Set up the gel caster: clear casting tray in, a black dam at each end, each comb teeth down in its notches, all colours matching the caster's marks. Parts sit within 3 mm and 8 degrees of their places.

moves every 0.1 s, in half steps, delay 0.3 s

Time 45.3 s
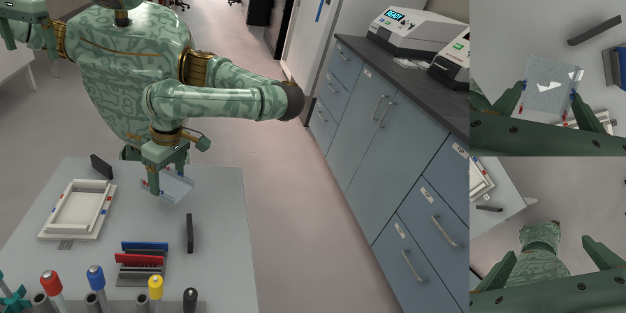C537 R379574434499600501403499522110e313546445 L472621375500600500446501416078e540572406

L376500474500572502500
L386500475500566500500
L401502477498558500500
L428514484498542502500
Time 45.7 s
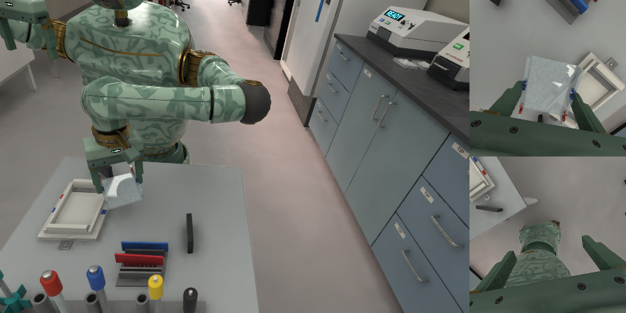C537 R379575434499600501403499522110e313546445 L445621370501600500411501455078e517569391

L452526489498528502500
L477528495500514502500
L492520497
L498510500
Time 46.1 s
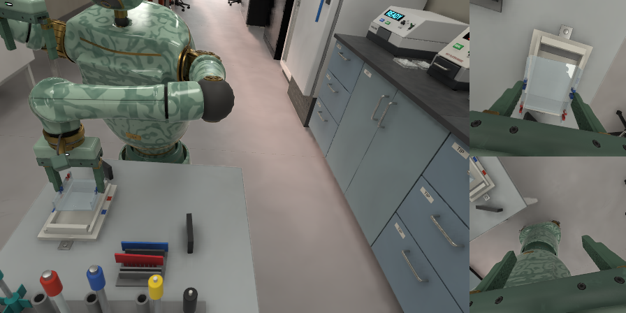C537 R378575434499600501403499522110e313546445 L427623366501600500400501490076e497567385

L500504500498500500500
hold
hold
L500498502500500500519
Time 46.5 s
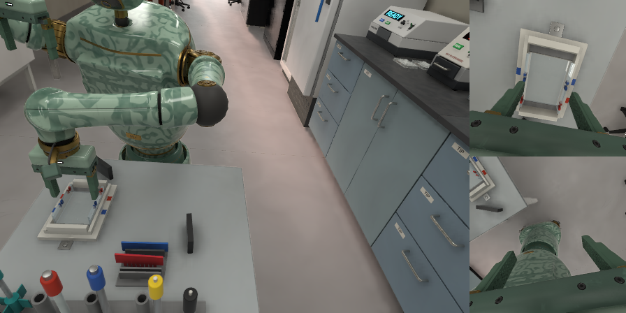C537 R379575434499600501403499522110e313546445 L425627365500600500400500494075e494569385

hold
hold
hold
L500500500
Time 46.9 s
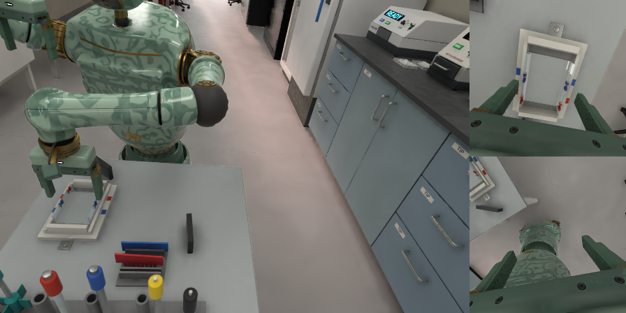C537 R379575434499600501403499522110e313546445 L425627365500600500400500495094e494569385

L504506500500498500500
L510514499
L510520499500498500500
L506524501
L502520502
L500514500
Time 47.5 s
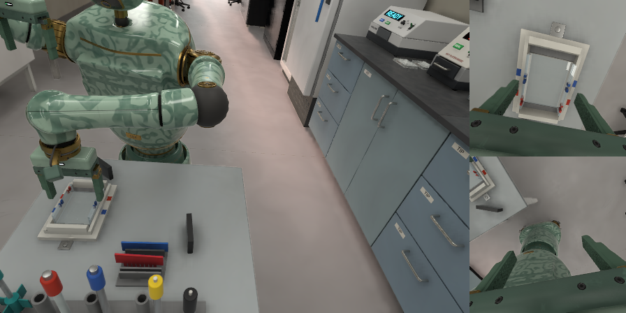C537 R378575434499600501403499522110e313546445 L425628365500600500400500494094e495570385

hold
hold
L500498502500498502481
hold
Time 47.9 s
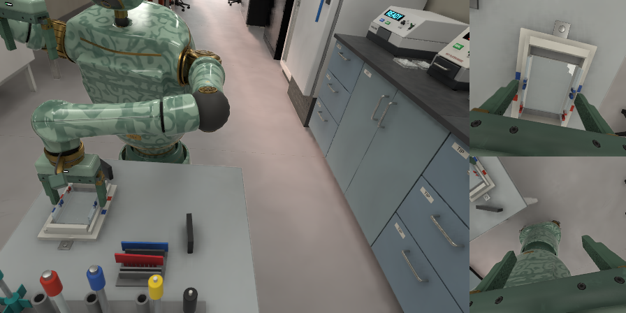C537 R379575434499600501403499522110e313546445 L426632364500600500400500493094e495573384

L502500502500500500500
hold
hold
hold
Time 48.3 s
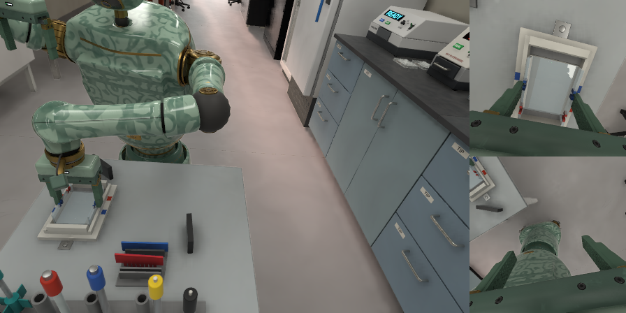C537 R379575434499600501403499522110e313546445 L426633364500600500400500493077e496573384

L500500500
L500504500
hold
hold
L500500500
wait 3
L500500500500500500512
hold
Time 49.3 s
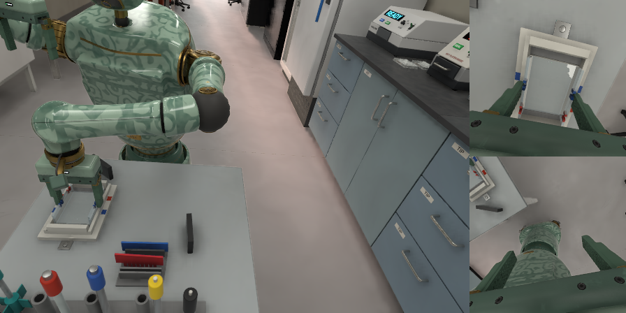C537 R379575434499600501403499522110e313546445 L426633364500600500400500493078e495573384

hold
L500498502
hold
hold
hold
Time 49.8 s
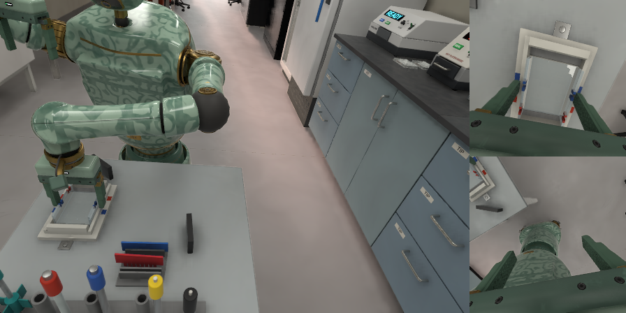C537 R379575434499600501403499522110e313546445 L426633364500600500400500493090e495573384

L500494500
L500484500
L502468500
L508456499498500500500
L526460497
L547472493500498500482
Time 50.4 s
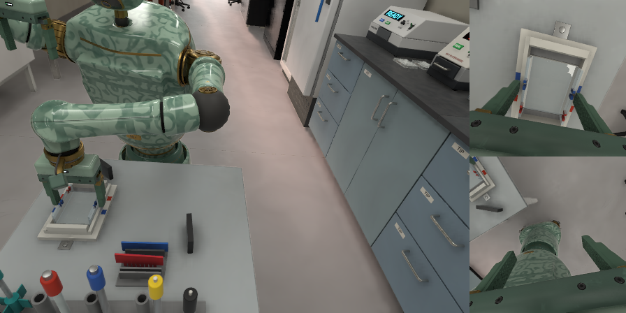C537 R379575434499600501403499522110e313546445 L426631364500600500400500493090e495572384

L575486485500496500500
L596494481500494500470
L614498479500494500500
L620498476500494500485
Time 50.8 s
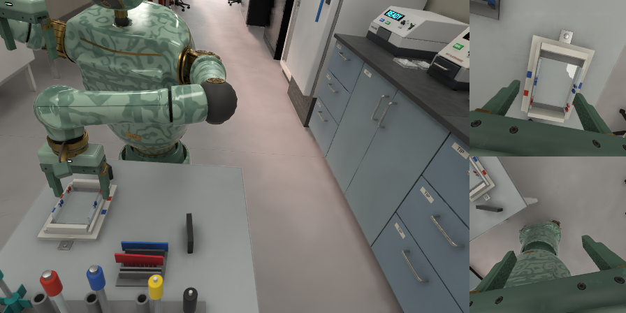C537 R378575434499600501403499522110e313546445 L431624363500600499400500492081e500568386

L624498474500494498500
L624500476502494498500
L622500476502494498500
L620498476500494498500
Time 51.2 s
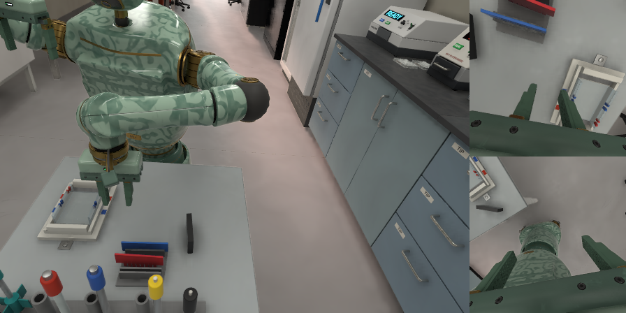C537 R379575434499600501403499522110e313546445 L454623359499600499401499488036e519567392

L604498480500494498500
L581498485
L553500490500496500500
L530498495
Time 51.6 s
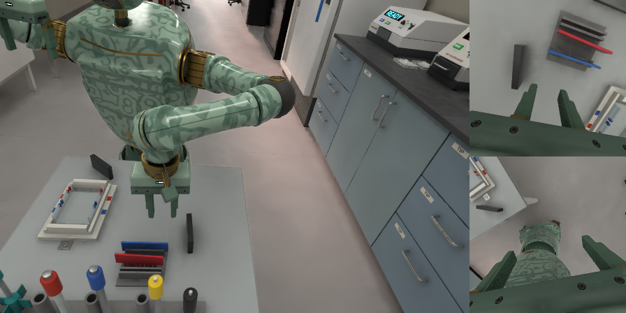C537 R379575434499600501403499522110e313546445 L479624354500600500401500484036e534568401

L512498497
L504498500500500498500
hold
hold
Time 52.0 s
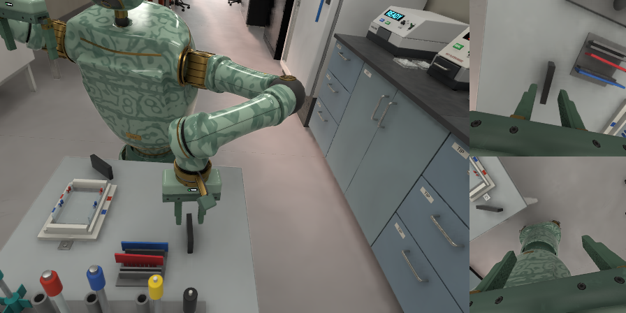C537 R379575434499600501403499522110e313546445 L492623351499600500402499481036e540569406

L498506502
L496514502
L496526502
L496532502
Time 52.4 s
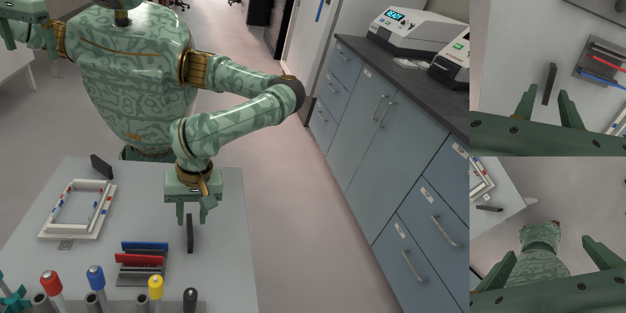C537 R379575434499600501403499522110e313546445 L492623351500600500402500481036e540569406

L498532502
L500526500
L500518500
L500510502
